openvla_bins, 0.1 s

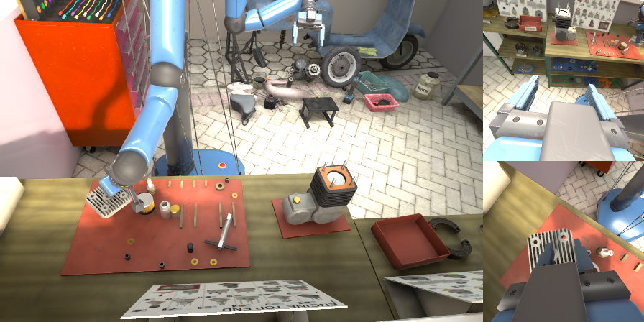R -372 73 844, -52 27 81, 62 -53 57, 41. L 260 -460 1134, -8 98 -18, -100 -8 -3, 94. Base. Camera 803, 8 -68 -72

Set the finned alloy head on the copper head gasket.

135 128 123 128 119 117 84 128 128 128 128 128 128 255 128 128 128
